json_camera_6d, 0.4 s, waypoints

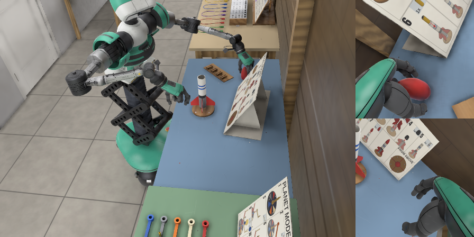R 0 -79 1503, 10 74 67, 99 -2 -13, 59, tips 15 10 125, 23 83 126, 7 84 126, -10 40 66, -21 39 60. L 421 -280 1982, 10 74 67, -58 -50 64, 58, tips 14 -10 125, 24 -84 125, 6 -84 125, -10 -40 66, -22 -39 59. Base. Camera 1193, -10 -74 -67
{"right": {"position": [0.000, -0.079, 1.503], "rotation": [0.085, -0.676, 0.732, 0.991, -0.019, -0.133], "gripper": 0.059, "thumb": [0.015, 0.010, 0.125], "index": [0.023, 0.083, 0.126], "middle": [0.007, 0.084, 0.126], "ring": [-0.010, 0.040, 0.066], "little": [-0.021, 0.039, 0.060]}, "left": {"position": [0.421, -0.280, 1.982], "rotation": [-0.808, 0.453, -0.377, -0.581, -0.501, 0.641], "gripper": 0.058, "thumb": [0.014, -0.010, 0.125], "index": [0.024, -0.084, 0.125], "middle": [0.006, -0.084, 0.125], "ring": [-0.010, -0.040, 0.066], "little": [-0.022, -0.039, 0.059]}, "base": [0.000, 0.000, 0.000]}

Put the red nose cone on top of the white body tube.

{"right": {"position": [-0.001, -0.078, 1.503], "rotation": [0.085, -0.676, 0.732, 0.991, -0.019, -0.133], "gripper": 0.059, "thumb": [0.015, 0.010, 0.124], "index": [0.023, 0.084, 0.126], "middle": [0.007, 0.084, 0.126], "ring": [-0.010, 0.040, 0.066], "little": [-0.021, 0.039, 0.060]}, "left": {"position": [0.421, -0.280, 1.983], "rotation": [-0.806, 0.458, -0.374, -0.581, -0.494, 0.647], "gripper": 0.050, "thumb": [0.015, -0.016, 0.125], "index": [0.024, -0.080, 0.125], "middle": [0.006, -0.080, 0.125], "ring": [-0.010, -0.040, 0.065], "little": [-0.021, -0.039, 0.059]}, "base": [0.000, -0.001, 0.000]}
